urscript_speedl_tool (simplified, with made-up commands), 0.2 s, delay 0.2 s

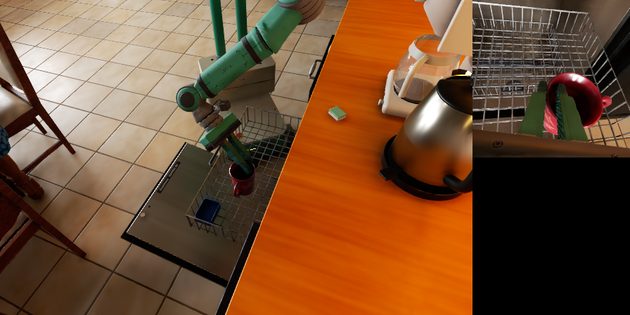R -8 728 549, 59 64 -49, -58 -7 -81, 15. Camera 878, -6 78 63, 100 7 0

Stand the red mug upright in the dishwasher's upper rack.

speedl(in_tool([-0.068, -0.006, 0.055, 0.00, 0.00, 0.00]), a=5)
rq_move(255)
